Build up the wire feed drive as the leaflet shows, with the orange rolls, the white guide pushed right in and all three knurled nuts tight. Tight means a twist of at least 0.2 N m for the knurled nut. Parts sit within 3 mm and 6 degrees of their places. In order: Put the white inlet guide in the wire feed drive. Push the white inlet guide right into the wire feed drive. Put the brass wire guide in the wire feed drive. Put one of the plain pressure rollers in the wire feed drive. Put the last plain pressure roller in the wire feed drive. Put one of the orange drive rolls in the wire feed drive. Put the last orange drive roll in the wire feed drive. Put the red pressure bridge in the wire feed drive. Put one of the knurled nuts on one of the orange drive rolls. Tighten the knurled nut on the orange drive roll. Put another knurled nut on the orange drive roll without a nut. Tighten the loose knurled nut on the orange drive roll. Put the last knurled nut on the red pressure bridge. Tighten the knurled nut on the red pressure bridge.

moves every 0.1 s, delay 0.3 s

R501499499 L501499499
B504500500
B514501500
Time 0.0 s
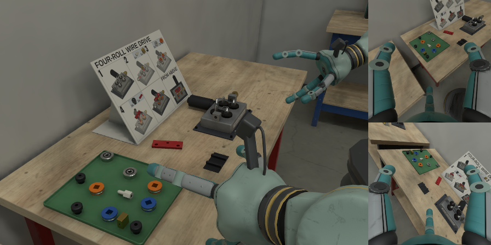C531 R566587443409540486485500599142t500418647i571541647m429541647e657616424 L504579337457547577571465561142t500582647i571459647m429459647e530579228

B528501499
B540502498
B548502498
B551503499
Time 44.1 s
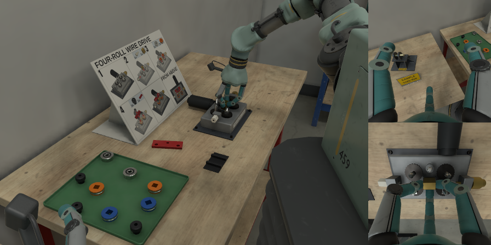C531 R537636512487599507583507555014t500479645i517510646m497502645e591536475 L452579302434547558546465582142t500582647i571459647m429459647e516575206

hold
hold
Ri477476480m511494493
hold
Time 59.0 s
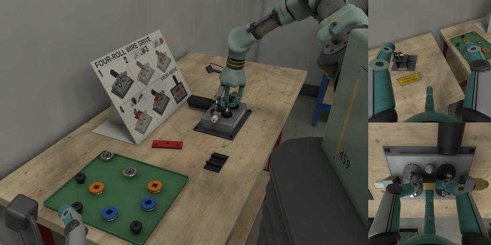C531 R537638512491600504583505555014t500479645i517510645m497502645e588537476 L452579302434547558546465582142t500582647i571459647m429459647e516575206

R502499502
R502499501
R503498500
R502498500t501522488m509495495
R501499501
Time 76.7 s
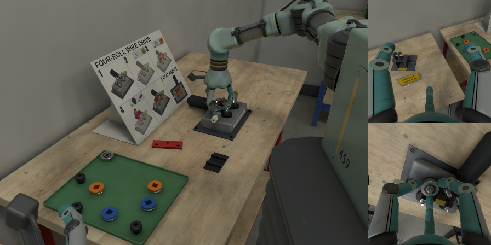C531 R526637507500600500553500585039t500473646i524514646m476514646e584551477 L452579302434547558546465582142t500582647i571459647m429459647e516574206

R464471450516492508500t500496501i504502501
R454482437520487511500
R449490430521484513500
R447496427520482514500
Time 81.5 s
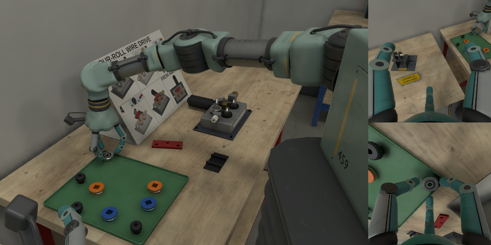C531 R438646453500600500538500593047t500468647i527516647m473516647e505565446 L452579302434547558546465582142t500582647i571459647m429459647e516574206

R503500497
R504500496
R504500495
R504501495
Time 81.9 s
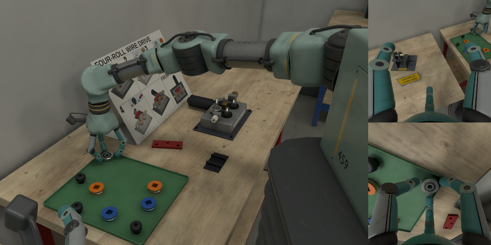C531 R438648453501600500553500585047t500468647i527516647m473516647e504566445 L452579302434547558546465581142t500582647i571459647m429459647e516574206

R504502495
R504502495
Rt500504500m504498500
R502500498t500505500m505497500
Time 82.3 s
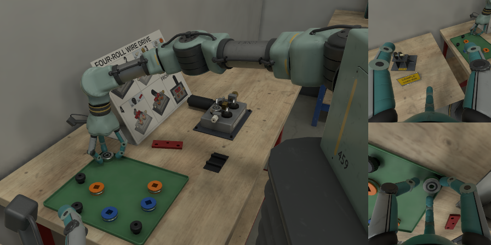C531 R439649452501600500553499585048t500468647i528516647m473516647e505566446 L452579302434547558546465581142t500582647i571459647m429459647e516574206

Rt500505500
Rt500505500m505497500
Rt500505500m504497500
Rt500503499i494496498m505497498
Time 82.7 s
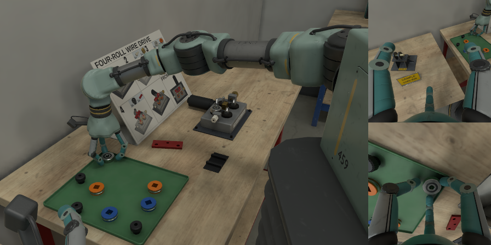C531 R439650451501600500553499585044t500471647i528516647m475514647e505566446 L452579302434547558546465581142t500582647i571459647m429459647e516574206

Rt500507496i487492495m511494494
Rt500509495i484490493m513493493
R502498500i486492494m511494494
Ri486492495
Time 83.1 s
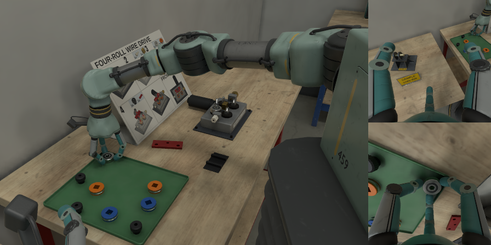C531 R439650451501600500553499585037t500476647i528516647m480511647e505566446 L452579302434547558546465581142t500582647i571459647m429459647e516574206

Rm510495495
hold
hold
hold
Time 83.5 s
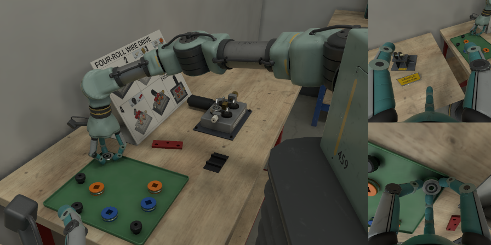C531 R439650451501600500553499585033t500477645i526515646m481510645e505566446 L452579302434547558546465581142t500582647i571459647m429459647e516574206

Re501509497
Re502514497
Re504519497
Re502521495
Re502520494
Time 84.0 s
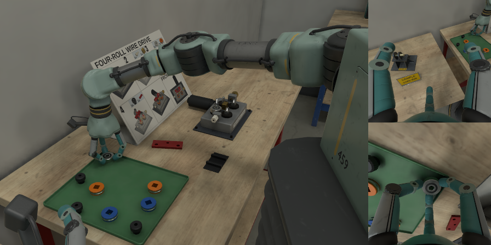C531 R439650451501600500553499585033t500477645i526515646m481510645e506567446 L452579302434547558546465581142t500582647i571459647m429459647e516574206

Re501520493
Ri487491495m511496496e501520492
Re500520491
Re500520490
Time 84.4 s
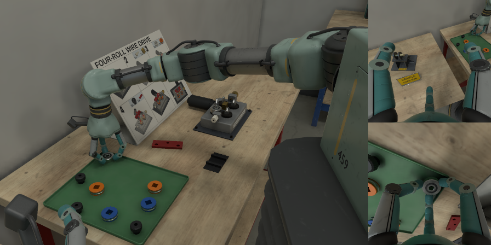C531 R439650451501600500553500585033t500477645i526515646m481510645e507572446 L452579302434547558546465581142t500582647i571459647m429459647e516574206

Re499519489
Re499519488
Re498519487
Re498518486
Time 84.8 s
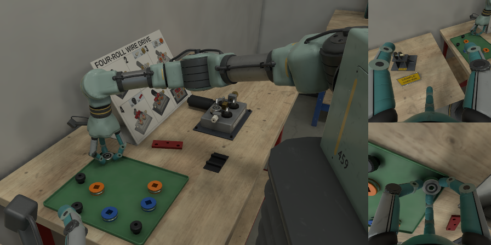C531 R439650451501600500553500585033t500477645i526515646m481510645e508578445 L452579302434547558546465581142t500582647i571459647m429459647e516574206

Re497518485
Re496517483
Re495516482
Re494515481
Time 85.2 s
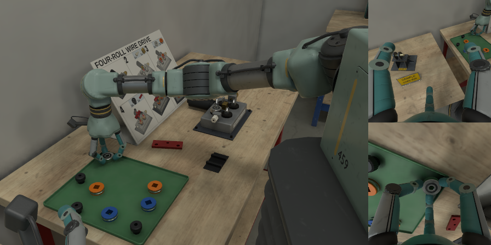C531 R439650451501600500553500585033t500477645i526515646m481510645e509584442 L452579302434547558546465582142t500582647i571459647m429459647e516574206

Rt500508497i486490494m510495496e494514481
Re493513480
Re493512479
Re492510478
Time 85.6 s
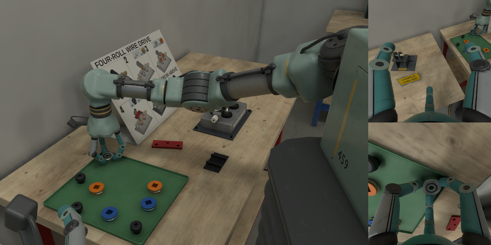C531 R439650451501600500553500585033t500477645i526515646m481510645e508589438 L452579302434547558546465582142t500582647i571459647m429459647e516574206

Re491508478
Re491507478
Re490505478
Re490504478
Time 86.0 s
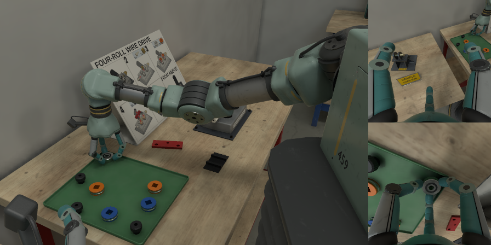C531 R439650451501600500553500585033t500477645i526514646m482510645e507594433 L452579302434547558546465582142t500582647i571459647m429459647e516574206

Re489502478
Re489500479
R502492499t500510496i485490493m510495495
R502484499m510494495
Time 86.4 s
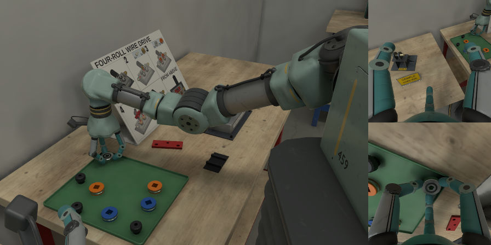C531 R439650451501600500553500585033t500477645i526514646m482510645e505596426 L452579302434547558546465581142t500582647i571459647m429459647e516574206

R503469498501499502500i484489493m511494495
R506454498502498505500e493502480
R512448495504496509500t500512495i483488492m513494494e494511465
R522451492507495512500t500513495i481487491m514493493e497520452
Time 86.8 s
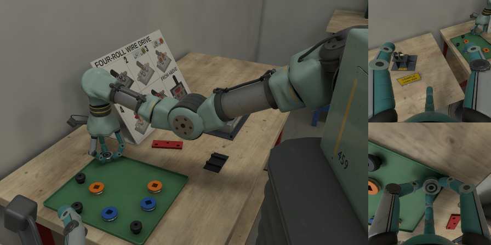C531 R439648451501600500553500585033t500477645i526514646m481509645e502597421 L452579302434547558546465581142t500582647i571459647m429459647e516574206

R531459489508495514500t500514494m515493492e501525445
R537465488510494515500e504526443
R545472487511492516500m514493493e511529444
R553478486514490518500e522535448
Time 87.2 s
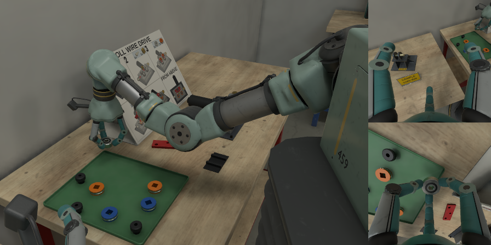C531 R441634450491599504549501587033t500477645i526514646m482509645e501600412 L452579302434547558546465582142t500582647i571459647m429459647e516574206

R561484487516487519500e535542457
R570489499522484519500e555553479
R577493514528482517500e578562507
R579496532531480510500e587559533
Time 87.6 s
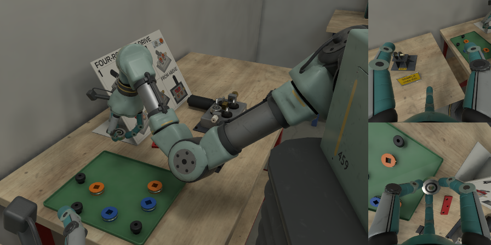C531 R454625446472595514542499591033t500477645i526514646m482509645e503609395 L452579301434547558546465581142t500582647i571459647m429459647e516574206

R576497546532480501500e589547552
R570497556529480492500i481486490e581530563
R565498563528481486500e578517570
R561498567527483482500e582506574
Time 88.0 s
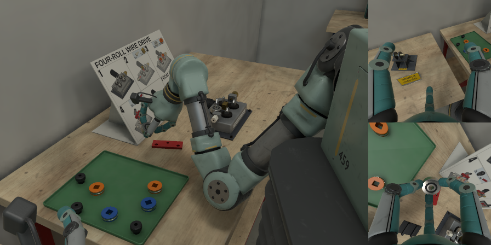C531 R476623450454583532527479594033t500477645i526514646m482509645e523626391 L453579301434547558546465581142t500582647i571459647m429459647e516574206

R559498570526484480500e586496575
R556497572517483475500e566483574
R554497574507482470500e543469576
R551496574495481467500e528455582
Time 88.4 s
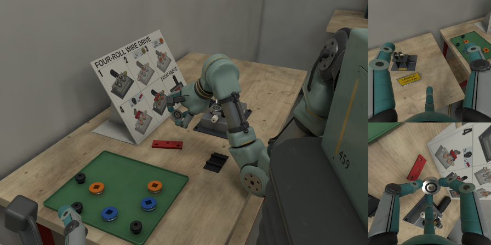C531 R496623470457577547504449586033t500477645i526514646m482509645e548634411 L452579302434547558546465581142t500582647i571459647m429459647e516574206

R549496574486480466500e538436592
R548496572480481469500e547419594
R548495570476482473500e546408586
R546496565474484479500e532410570
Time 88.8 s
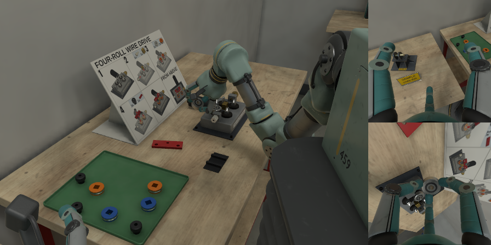C531 R512624492472584546471447580033t500477645i526514646m482509645e566628434 L453579302434547558546465581142t500582647i571459647m429459647e516574206

R541499558474487484500i481486490m513493494e514419553
R534504549476490489500e500431539
R525511534483494493500e494453525
R517515521489497496500
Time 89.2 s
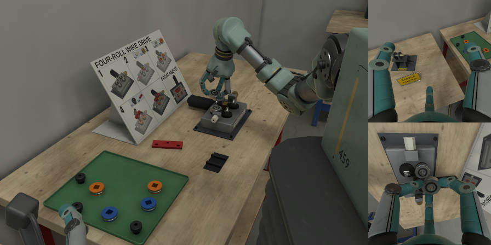C531 R527624512492598520445480581033t500477645i526514646m482509645e579603460 L453579302434547558546465581142t500582647i571459647m429459647e516574206

R510513510
hold
hold
hold
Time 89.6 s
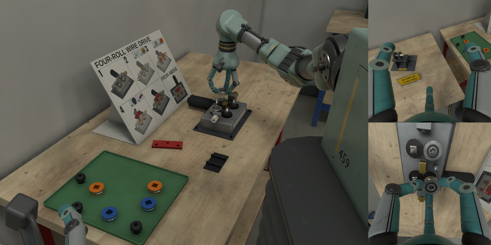C531 R534628523500600500438500579033t500477645i526514646m482509645e579586470 L452579302434547558546465582142t500582647i571459647m429459647e516574206

hold
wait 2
Ri482485490
R502499499501500501500
R502500500
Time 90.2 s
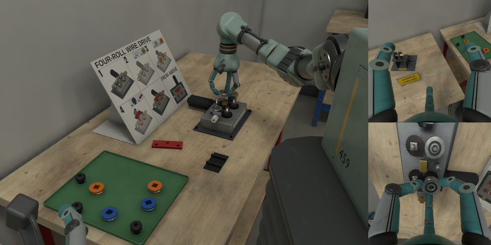C531 R535629523500600499438501578033t500477645i526514646m482509645e578586470 L452579302434547558546465582142t500582647i571459647m429459647e516574206

R502502500
R502504500
R501505499i481485490m512494495
R501506498
R501506498
